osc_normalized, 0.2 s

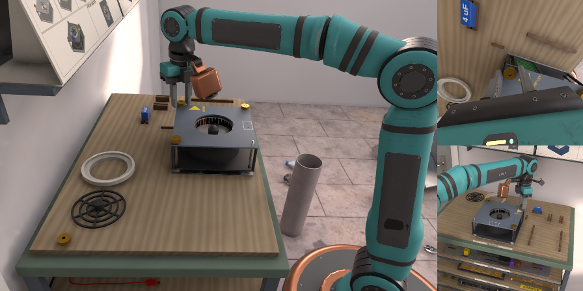R 682 -271 126, 0 0 -100, -79 -61 0, 34. Camera 528 585 560, 3 -83 -56, -99 -8 7

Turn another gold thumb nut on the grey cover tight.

[0.001, 0.005, 0.005, -0.009, 0.007, 0.077, 0.38]
